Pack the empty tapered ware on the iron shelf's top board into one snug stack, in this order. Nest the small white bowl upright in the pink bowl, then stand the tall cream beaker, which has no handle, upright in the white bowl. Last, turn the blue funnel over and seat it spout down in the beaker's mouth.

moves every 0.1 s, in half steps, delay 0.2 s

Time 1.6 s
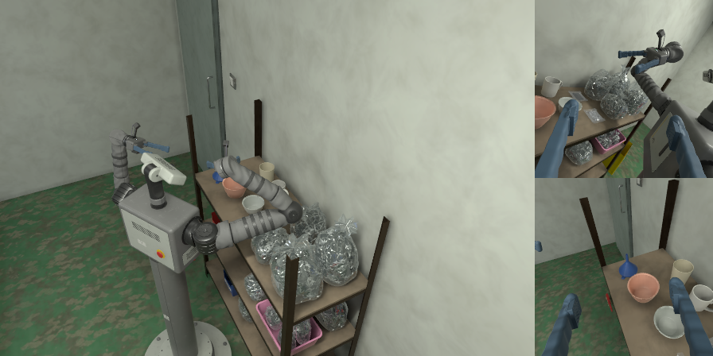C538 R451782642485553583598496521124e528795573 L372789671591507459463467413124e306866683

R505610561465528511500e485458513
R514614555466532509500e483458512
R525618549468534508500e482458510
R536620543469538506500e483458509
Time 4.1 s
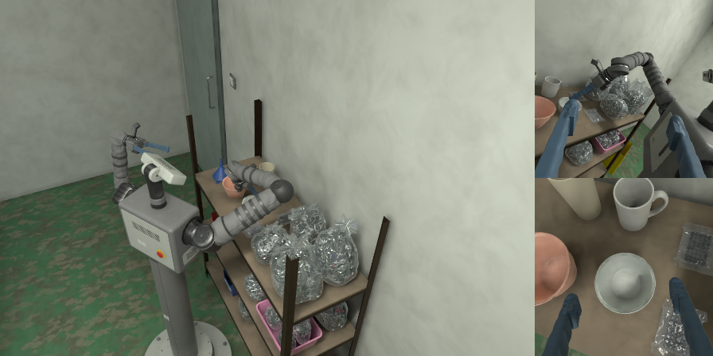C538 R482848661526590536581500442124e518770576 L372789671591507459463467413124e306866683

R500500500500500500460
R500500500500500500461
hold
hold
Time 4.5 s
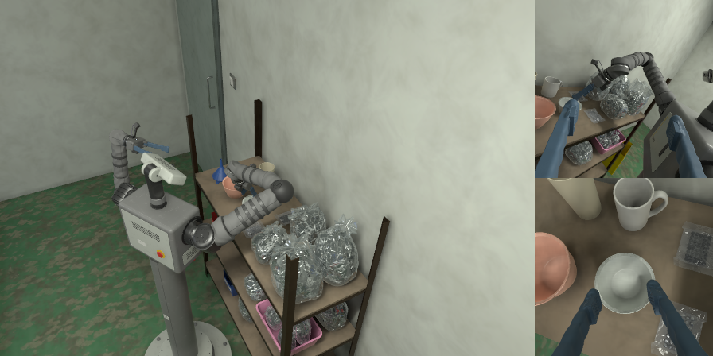C538 R482848661526590536581500442053e518770576 L372789671591507459463467413124e306866683

R500502500
R501506501
R504516504
R507534510
R512556517
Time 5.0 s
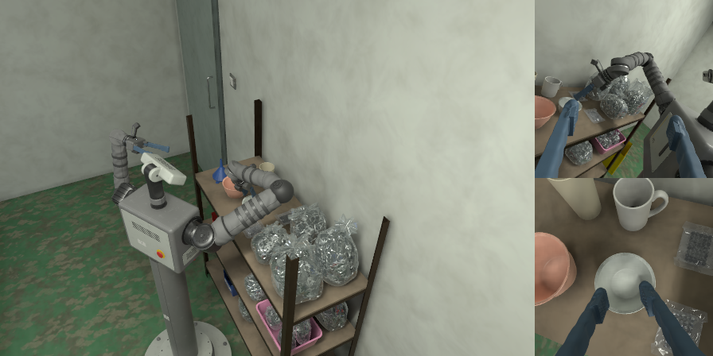C538 R482849661526590536581500442045e518770576 L372789671591507459463467413124e306866683

R517576522
R519586524
R519582524
R514566520
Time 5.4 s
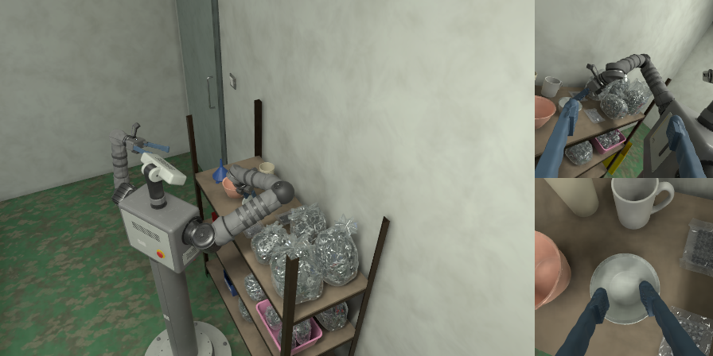C538 R484858664526590536581500441045e519774579 L372789671591507459463467413124e306866683

R512544514
R507526510500500500531
hold
R500506503
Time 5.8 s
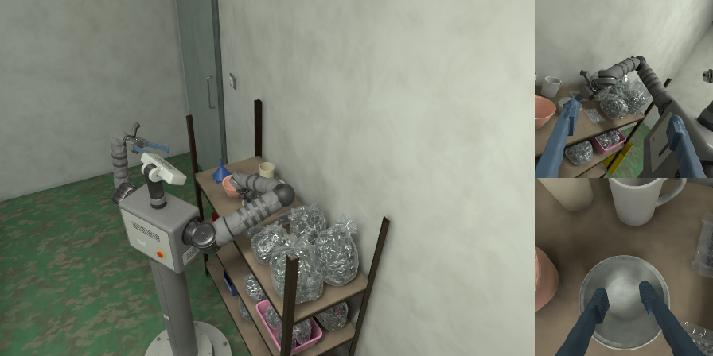C538 R486868667526590536581500442045e520781583 L372789671591507459463467413124e306866683

R500502500
hold
hold
hold
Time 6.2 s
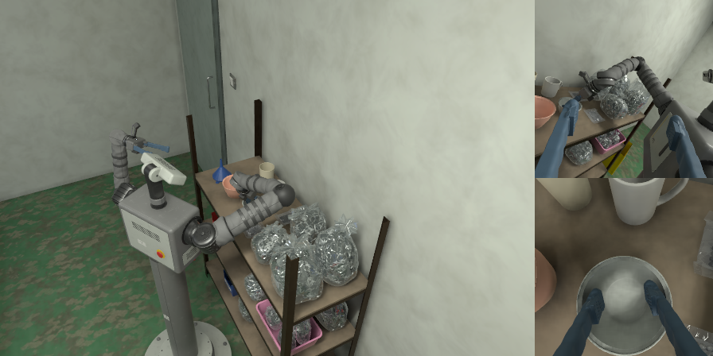C538 R487869667526590536581500442068e521782584 L372789671591507459463467413124e306866683

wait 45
R500502500
hold
hold
hold
hold
R500490500
R497476503e494482494
R492452511500498500500e489470497
R483430523500496500500e482460502
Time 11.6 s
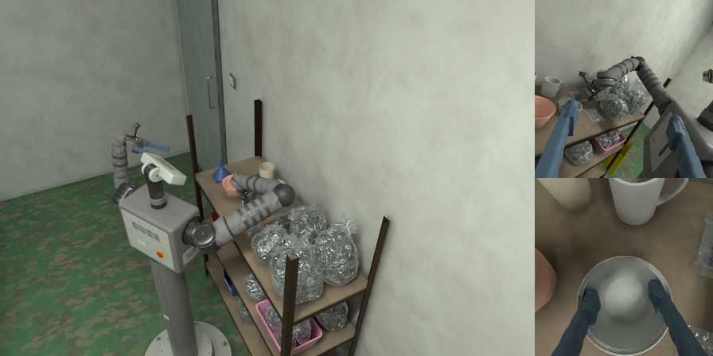C538 R487869667526590535581500442070e521782584 L372789671591507459463467413124e306866683

R471412539500490500500e473454513
R459402554500486500500e465450525
R446404570500482500500
R436416583500480500500
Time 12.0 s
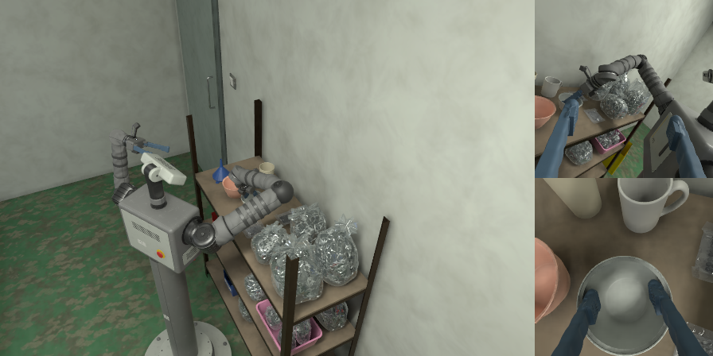C538 R484860670525590536582500443070e518777584 L372789671591507459463467413124e306866683

R427438596500478500500
R420462603500476500500
R420484603501474501500
R425496597501476501500
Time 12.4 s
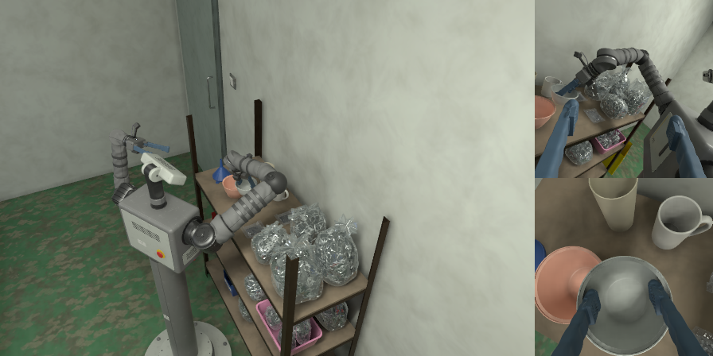C538 R475846682521590538588499452070e511770592 L372789671591507459463467413124e306866683

R441502579501480501500
R456502557503486500500
R474502533
R488500516503496500500
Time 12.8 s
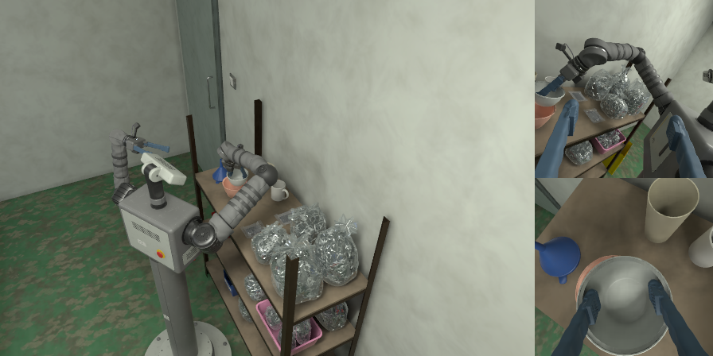C538 R463844698516590540593500464070e502772606 L372789671591507459463467413124e306866683

R497500506
hold
hold
hold
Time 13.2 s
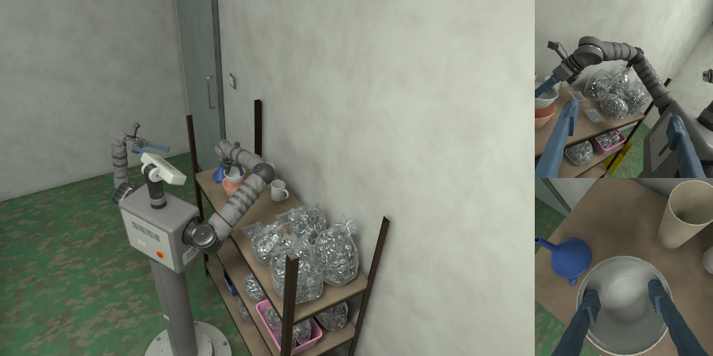C538 R460844702514590541594500467070e499773609 L372789671591507459463467413124e306866683

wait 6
R500512500
R500526500
R500554500
R500576500
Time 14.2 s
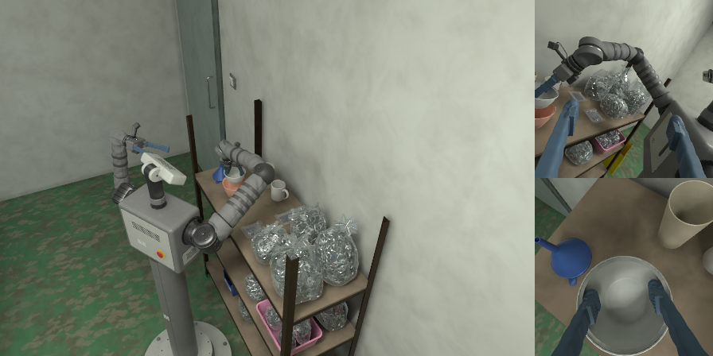C538 R460844702514590542595500467070e499773609 L372789671591507459463467413124e306866683

R499594501
R499596501
R497584500
R499566499e502530513
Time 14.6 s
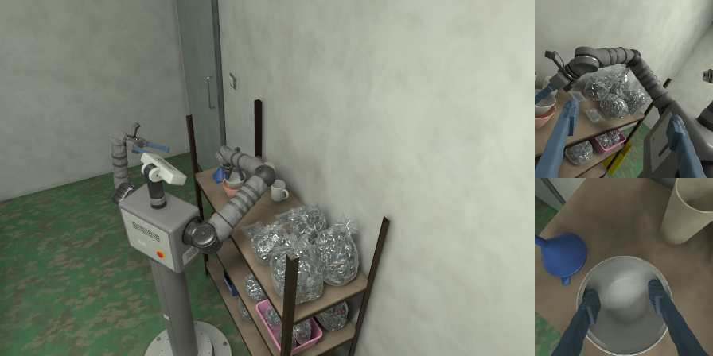C538 R460855702514590542594500467070e500778611 L372789671591507459463467413124e306866683

R499546499
R500528500
hold
hold
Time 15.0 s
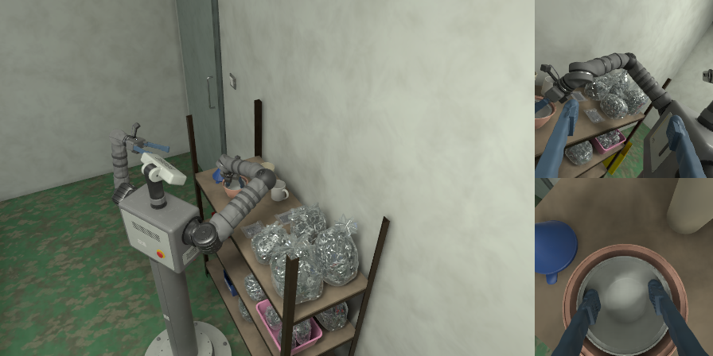C538 R460867702514590542594500467070e501784613 L372789671591507459463467413124e306866683

hold
hold
R500502500500500500490
R500502500500500500490
R500502500500500500490
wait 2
R500502500500500500489
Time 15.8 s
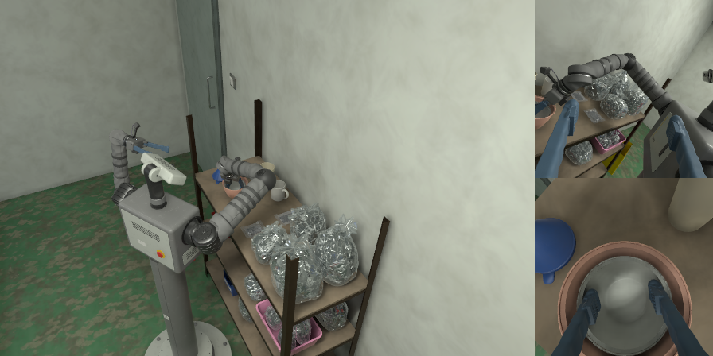C538 R460868702515590542595500467070e501785614 L372789671591507459463467413124e306866683

R500500500
hold
hold
hold
hold
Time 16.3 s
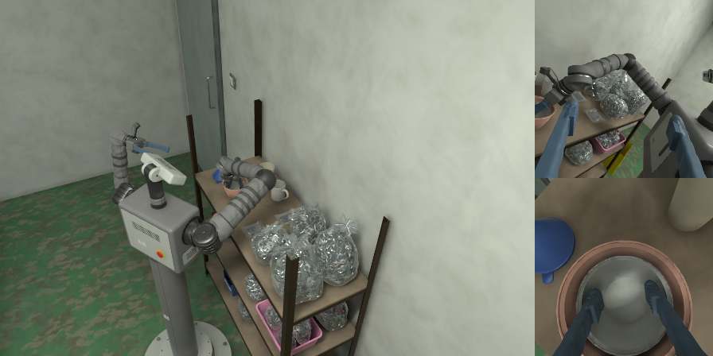C538 R460869702515590542594500467057e501785614 L372789671591507459463467413124e306866683

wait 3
R499490499
R499476496
R497454492
R500434489
R513420493
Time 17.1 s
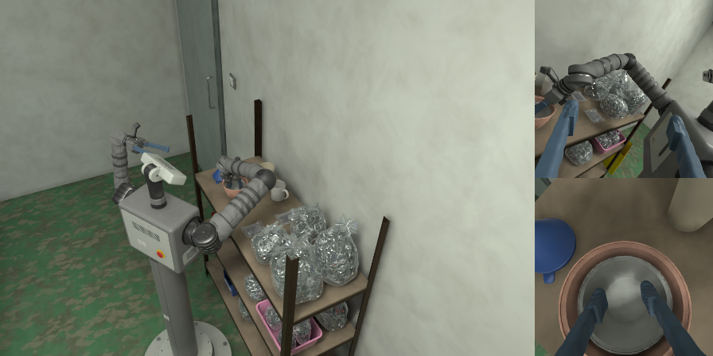C538 R460867702515590542594500467049e501784614 L372789671591507459463467413124e306866683

R530414501
R557420513503500500500
R581430525504500499540
R602440538508502497540
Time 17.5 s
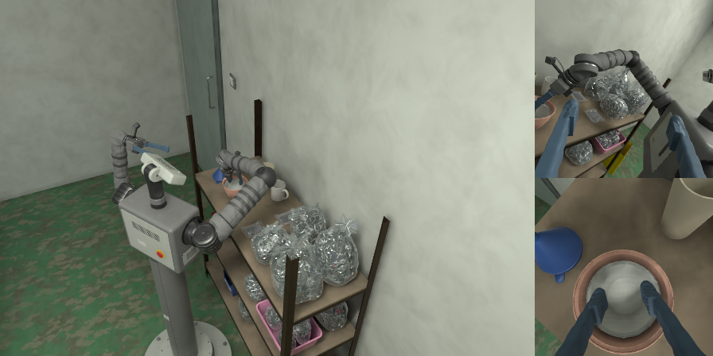C538 R461856701515590542595500467049e502778610 L372789671591507459463467413124e306866683

R615448545508502497540
R621450547508502497540
R622452549508502497539
R614456546508502497500
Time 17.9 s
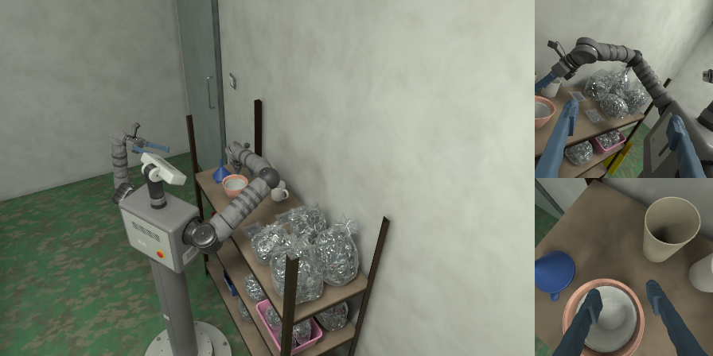C538 R475845706516588545594500467077e505776605 L372789671591507459463467413124e306866683

R603460541508502497500
R580470533
R558478523506500497500
R534488514
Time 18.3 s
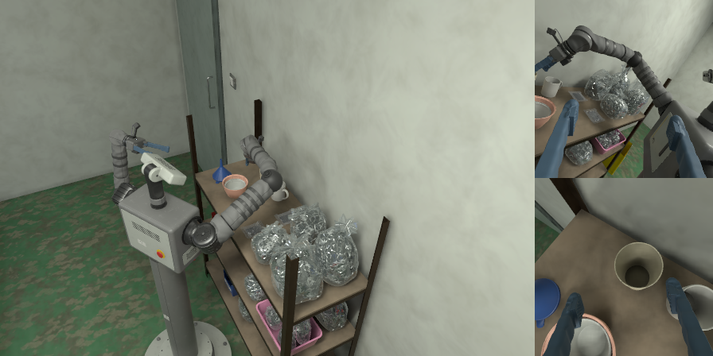C538 R494838714517586548594501466116e508778603 L372789671591507459463467413124e306866683

hold
hold
hold
hold
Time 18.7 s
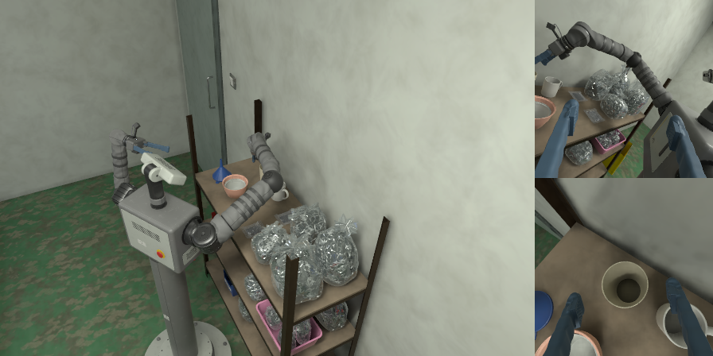C538 R501835717518585550594500466116e508779603 L372789671591507459463467413124e306866683

R501508504
R503520508
R506540514
R507556521
R509570525
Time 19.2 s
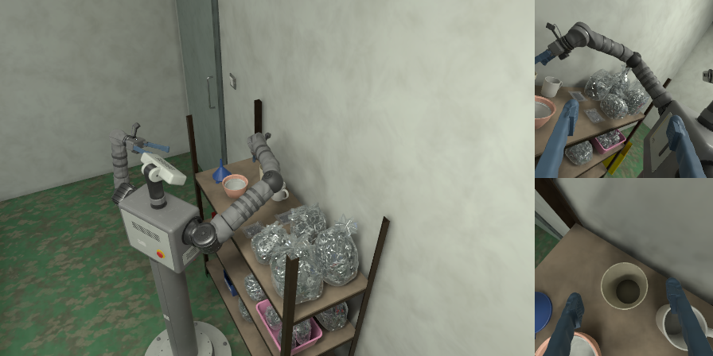C538 R502836717518585550594500466116e508779603 L372789671591507459463467413124e306866683

R509574528
R509566525
R509554522
R506536517
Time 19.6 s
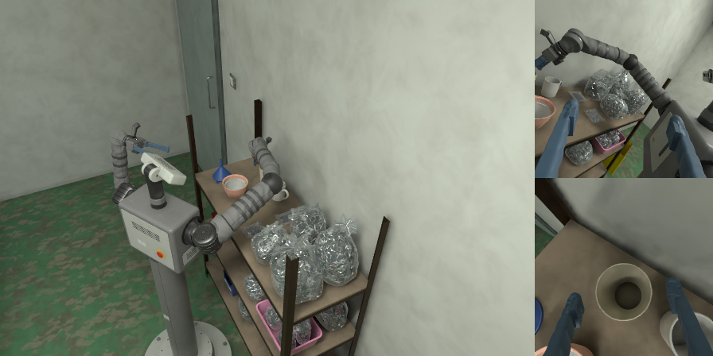C538 R503846721518585550594500466116e508785607 L372789671591507459463467413124e306866683

R503524511
R502512507
hold
hold
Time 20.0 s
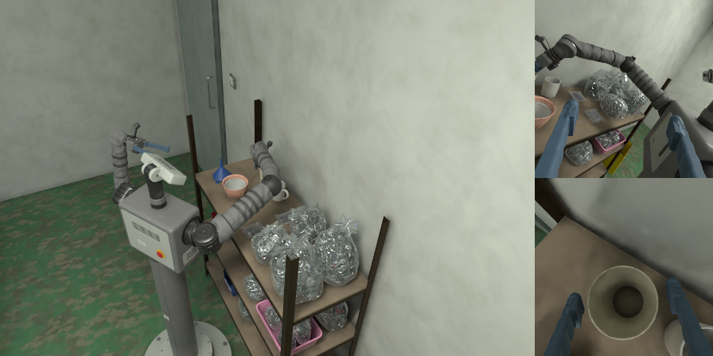C538 R504853724518585550594500466116e507790609 L372789671591507459463467413124e306866683

R500500500500500500460
R500500500500500500460
R500500500500500500460
hold
